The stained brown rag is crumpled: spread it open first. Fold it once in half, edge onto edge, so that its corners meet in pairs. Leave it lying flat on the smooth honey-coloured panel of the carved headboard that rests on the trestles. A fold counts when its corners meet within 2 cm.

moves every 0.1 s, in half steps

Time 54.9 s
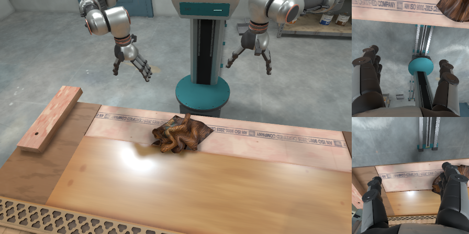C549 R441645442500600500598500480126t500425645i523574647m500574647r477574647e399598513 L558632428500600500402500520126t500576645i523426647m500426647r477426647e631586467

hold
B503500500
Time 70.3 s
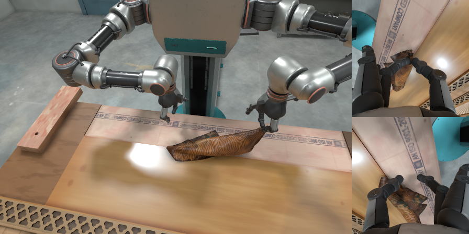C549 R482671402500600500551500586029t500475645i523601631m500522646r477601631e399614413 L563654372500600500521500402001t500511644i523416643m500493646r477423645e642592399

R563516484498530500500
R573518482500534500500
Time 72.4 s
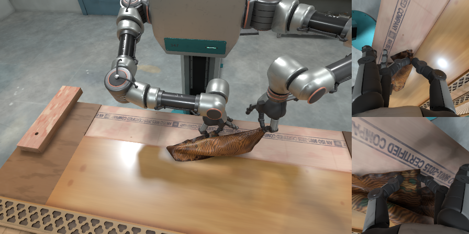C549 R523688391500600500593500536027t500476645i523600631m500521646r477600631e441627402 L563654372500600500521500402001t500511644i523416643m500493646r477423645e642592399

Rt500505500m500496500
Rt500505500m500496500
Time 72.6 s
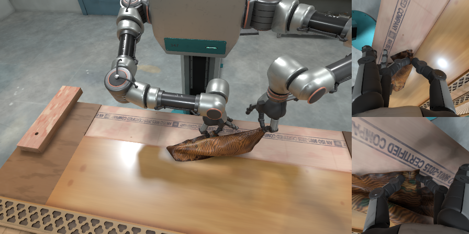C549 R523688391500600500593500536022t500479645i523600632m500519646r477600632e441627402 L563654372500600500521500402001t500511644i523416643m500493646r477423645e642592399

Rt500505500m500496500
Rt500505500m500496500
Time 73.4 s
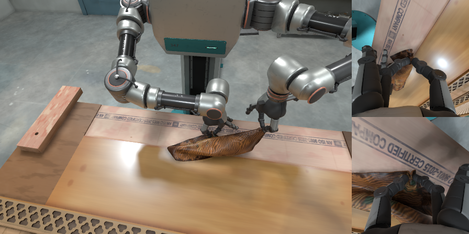C549 R523688391500600500593500536007t500488645i523600632m500512647r477600632e441627402 L563654372500600500521500402001t500511644i523416643m500493646r477423645e642592399

Rt500505500m500495500
Rt500505500m500495500
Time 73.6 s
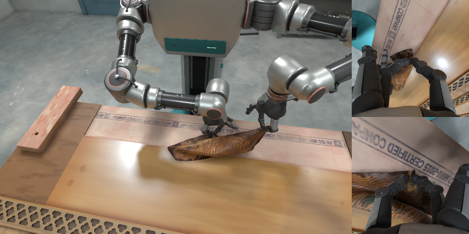C549 R523688391500600500593500536003t500489645i523600632m500511647r477600632e441627402 L563654372500600500521500402001t500511644i523416643m500493646r477423645e642592399

Rt500501500m500494500
R498504500t500505498m500493497
Rt500511495i500500499m500484492r500500499
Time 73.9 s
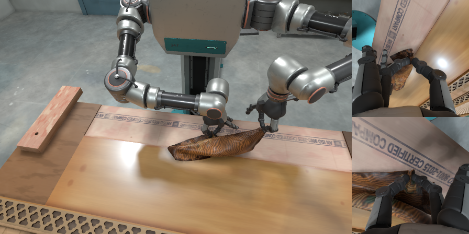C549 R523688391500600500593500537002t500490646i523600632m500510648r477600632e441627402 L563654372500600500521500402001t500511644i523416643m500493646r477423645e642592399

Rt500517492i500497503m500476487r500497503
Rt500518491i500494505m500474486r500494505
Ri500494505r500494505
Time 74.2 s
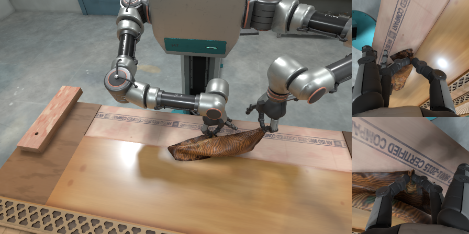C549 R523688391500600500593500536001t500490645i523597634m500510647r477597634e441627402 L563654372500600500521500402001t500511644i523416643m500493646r477423645e642592399

Ri500494504r500494504
Ri500495504r500495504
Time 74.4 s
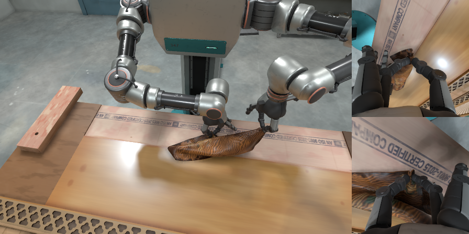C549 R523688391500600500593500536001t500491645i523591638m500510647r477591638e441627402 L563654372500600500521500402001t500511644i523416643m500493646r477423645e642592399

Ri500496502r500496502
Ri500495503r500495503
hold
Ri500494503r500494503
hold
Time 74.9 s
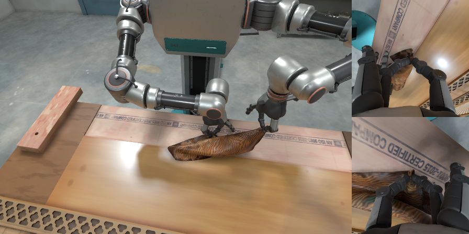C549 R523688391500600500593500536001t500491645i523585642m500510647r477585642e441627402 L563654372500600500521500402001t500511644i523415643m500493646r477423645e642592399

Ri500496502r500496502
Ri500496502r500496502
Ri500496502r500496502
hold
R498502500i500497501r500497501 L498498500
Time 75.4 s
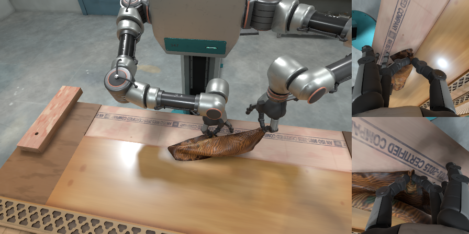C549 R523688391500600500593500536001t500491645i523580644m500510647r477580644e441627402 L563654372500600500521500402001t500511644i523415643m500493646r477423645e642592399

R494494500500496500500 L498494500500502500500
R486480503500492500500 L496488504500504500500
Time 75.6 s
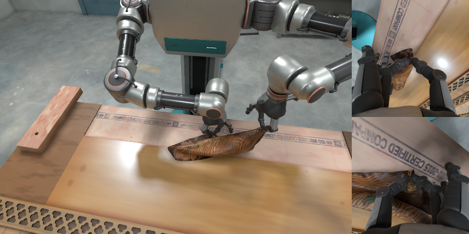C549 R523688391500600500593500537001t500491645i523578645m500510647r477578645e440627402 L563654372500600500521500402001t500511644i523415643m500493646r477423645e642592399

R472454508500482500500 L491478511500508500500e492482496
R461430510500474500500 L485466515498512500500
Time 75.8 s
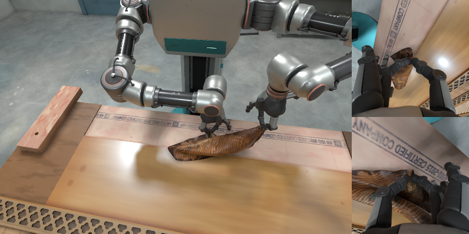C549 R520683392500600500590500543001t500491645i523578645m500510647r477578645e437624401 L562652373500600500518500402001t500511644i523415643m500493646r477423645e641590399

R451416513500470500500 L481458517500514500500
R447412513500466500500 L481456517500514500500
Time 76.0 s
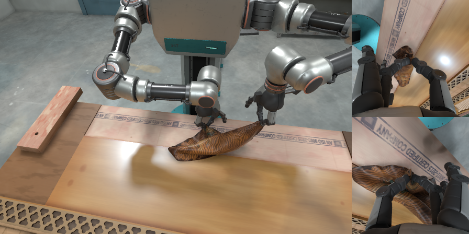C549 R515674394500600500585500553001t500491645i523578645m500510647r477578645e432619401 L560647375500600500513500401001t500511644i523415643m500493646r477423645e640588398

R445410513500464502500 L481456519500514500500
R445410513502466502500 L479456519500514500500
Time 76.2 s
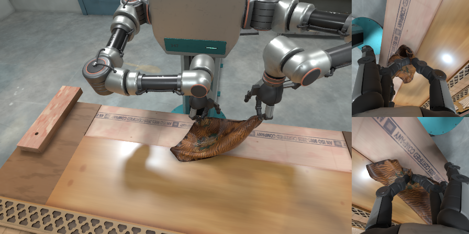C549 R509664395500600499577500564001t500491645i523578645m500510647r477578645e426613401 L558642377500600499508499400001t500511644i523415643m500493646r477423645e639586397

R443412515502466502500 L479458519502514498500
R437416516500464500500e443444513 L477458519502514500500
